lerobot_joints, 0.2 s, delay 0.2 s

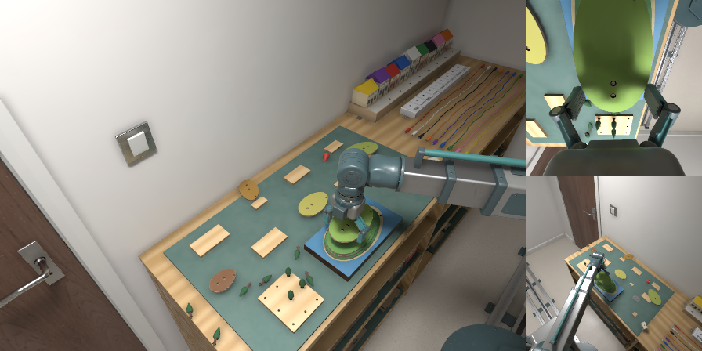R joints -31 91 68 67 0 -91 118, 560 308 929, 0 0 -100, -100 -6 0, 92. Torso joints 659. Base. Camera 247 843 1696, 56 -48 -68, -69 -72 -7
{"j1.pos": -31.1, "j2.pos": 90.8, "j3.pos": 67.5, "j4.pos": 66.9, "j5.pos": 0.2, "j6.pos": -90.5, "j7.pos": 117.7, "grip.pos": 96, "t1.pos": 658.8, "forward.pos": 0.0, "left.pos": 0.0, "turn_left.pos": 0.0}

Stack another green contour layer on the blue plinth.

{"j1.pos": -31.1, "j2.pos": 87.4, "j3.pos": 67.9, "j4.pos": 67.2, "j5.pos": 0.1, "j6.pos": -87.1, "j7.pos": 117.7, "grip.pos": 84, "t1.pos": 658.8, "forward.pos": 0.0, "left.pos": 0.0, "turn_left.pos": 0.0}
